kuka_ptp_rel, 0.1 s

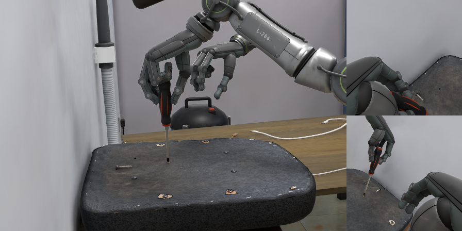R joints 48 12 81 48 -67 -18, 828 -82 374, 27 41 -87, 70 54 47, 44, tips 18 24 148, 28 86 149, 8 86 149, -12 48 79, -26 47 71. L joints 65 11 63 5 -84 15, 903 181 410, 9 1 -100, -99 -4 -9, 19, tips 16 -36 148, 28 -72 149, 7 -75 149, -11 -49 69, -25 -49 62. Torso joints 480. Camera 677 1450 672, 16 -96 -23, -99 -15 -4

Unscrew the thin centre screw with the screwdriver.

R: GRIP(44.3)
L: PTP_REL {A1 1.05, A2 -1.88, A3 -1.73, A4 -6.83, A5 -3.22, A6 9.08}
L: GRIP(4.1)
